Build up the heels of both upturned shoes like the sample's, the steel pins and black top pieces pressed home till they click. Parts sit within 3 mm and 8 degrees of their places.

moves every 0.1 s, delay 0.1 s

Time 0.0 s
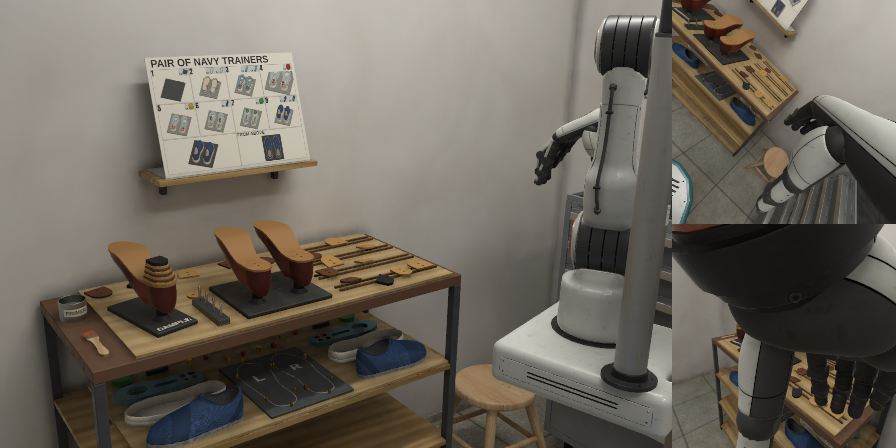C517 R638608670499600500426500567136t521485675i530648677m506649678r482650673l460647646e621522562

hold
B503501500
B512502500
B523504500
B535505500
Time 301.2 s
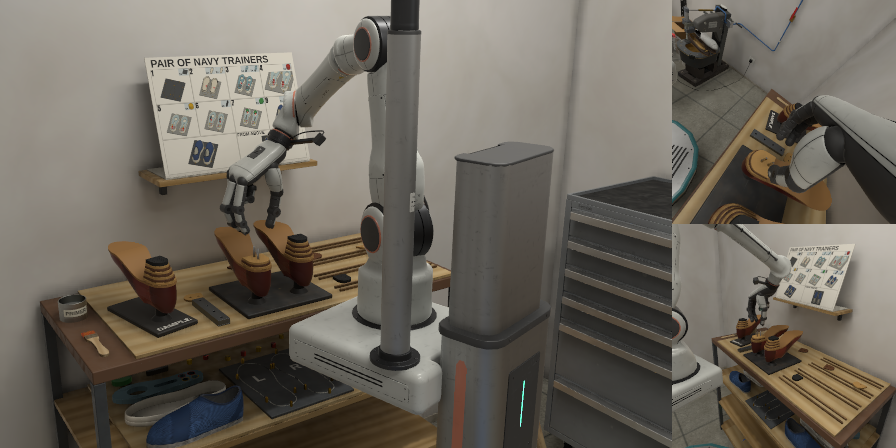C517 R450629656499600500418499443050t521531677i534602678m509602678r486557593l470555584e520523597

hold
B500499500
B498492500
B494478500
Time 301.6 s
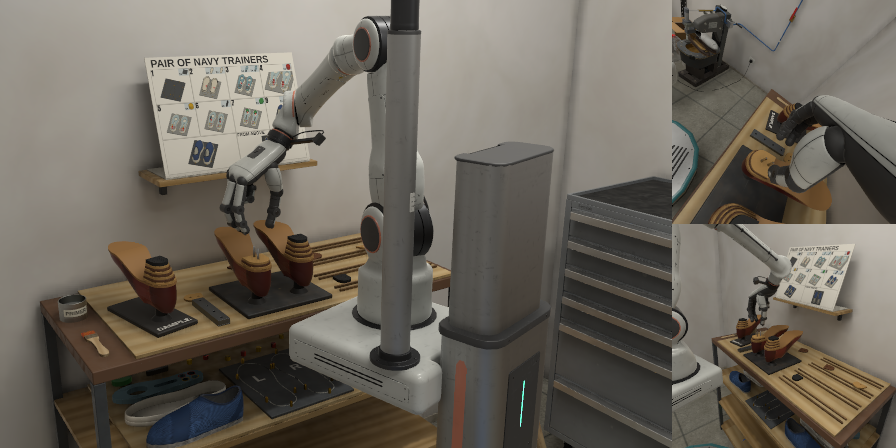C517 R450629656500600499418499443050t521531677i534602678m509602678r486557593l470555584e520523598

B491463500
B488453500
B486448500
B486446500
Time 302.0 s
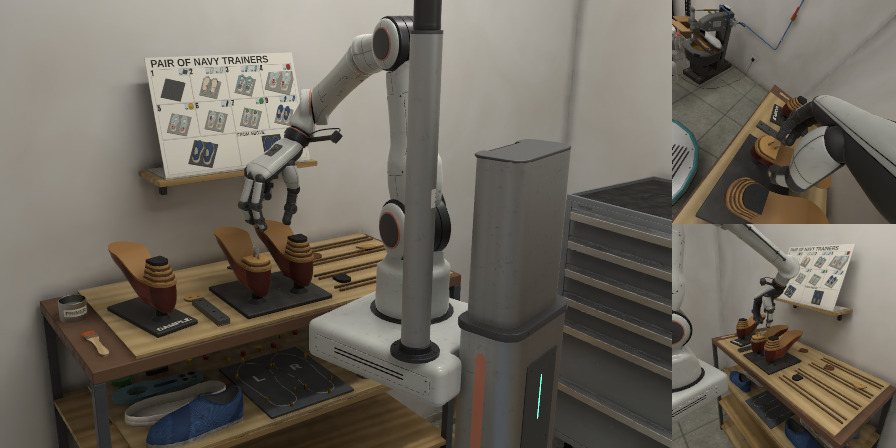C517 R465629666500600499418499443050t521531677i534602678m509602678r486557593l470555584e537523609

B488450500
B490459500
B493473500
B497488501
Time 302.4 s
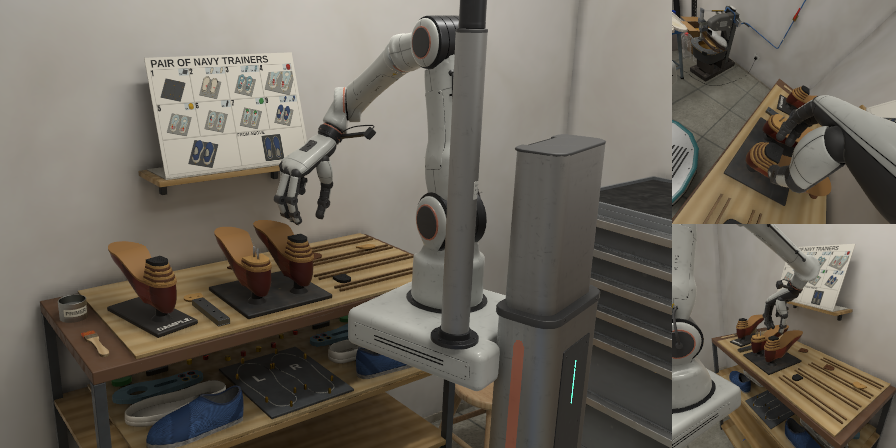C517 R481629677499600499418499443050t521531677i534602678m509602678r486557593l470555584e551523618

hold
hold
hold
hold
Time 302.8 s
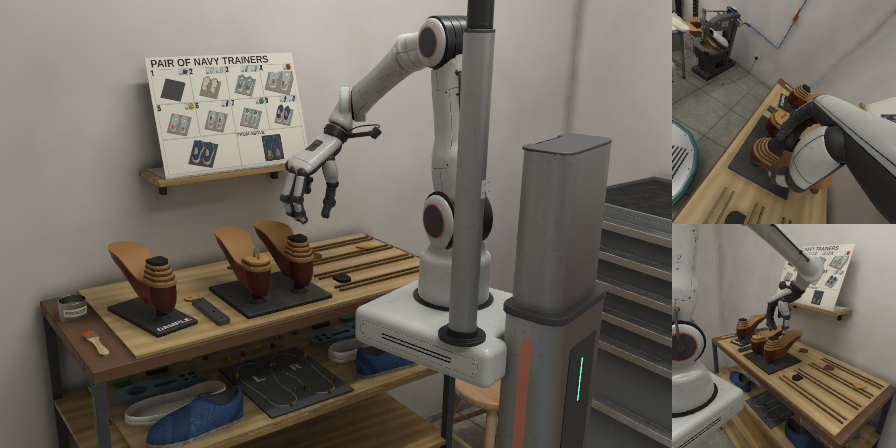C517 R483629678499600499418499443050t521531677i534602678m509602678r486557593l470555584e553523620

hold
hold
hold
Rt503502500i500504501
Rt533518498i502522501m501513504r500500503l500500501
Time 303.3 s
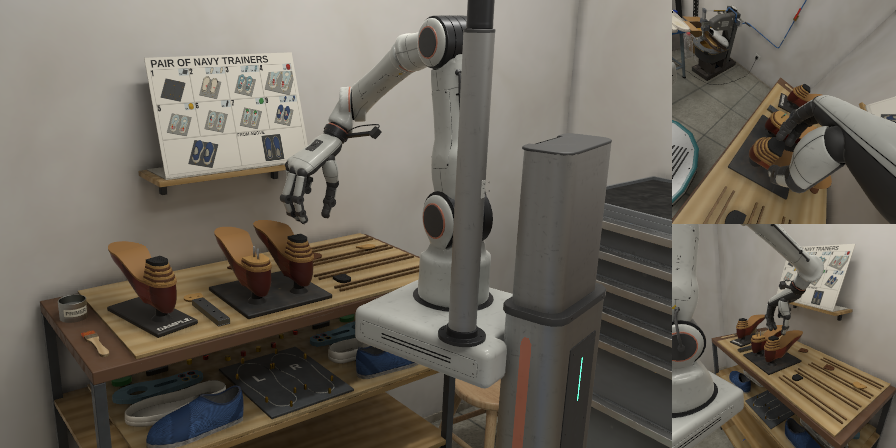C517 R483629678499600499418499443050t521531677i534602678m509602677r486557593l470555584e553523620

Rt565546483i503554493m500538505r499503535l501497513
Rt570573460i504580473m499587489r493552574l492521552
Rt538587441i502575463m497591473r488627555l478577559
Rt493577443i500542473m497565471r490637513l468614524
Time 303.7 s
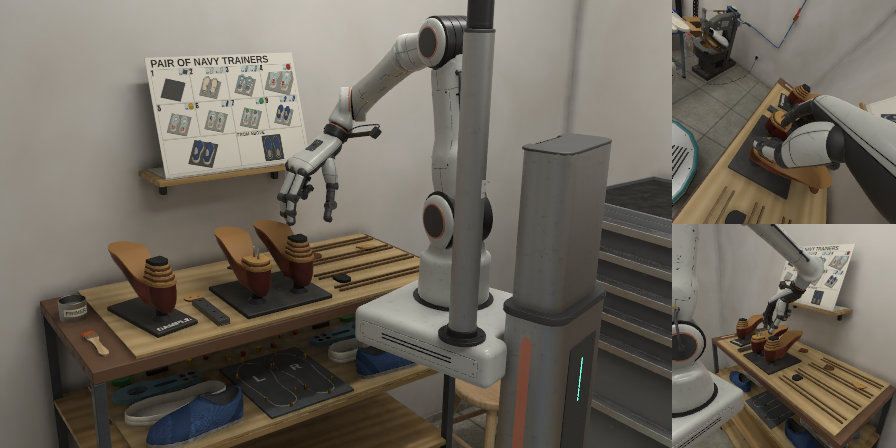C517 R483629678499600499418499443061t595586652i537670664m509666679r482578654l469560620e553523620

Rt479547464m498526481r497591477l478591492
Rt490515487i499501499m500506495r501527483l494541481
Rt502492506i493478519m499479514r501498501l502508494
Rt497471519i487431537m499415524r502452523l503481511
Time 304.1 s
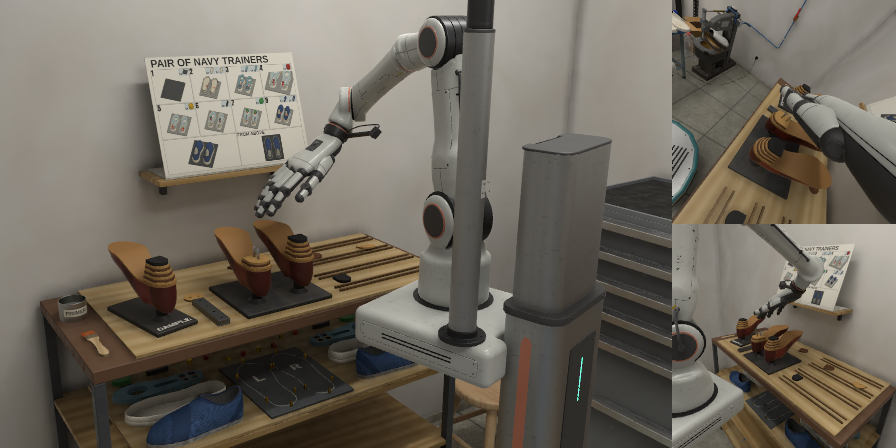C517 R483629678499600499418499443035t583646605i537697645m506709654r476697647l442665630e553523620

Rt479453520i487391533m501366485r507385505l512428515
Rt459441507i495396513m503382438r509374456l523394479
Rt454443491i501437497m502439431r507414425l521415446
Rt469462492l517462446
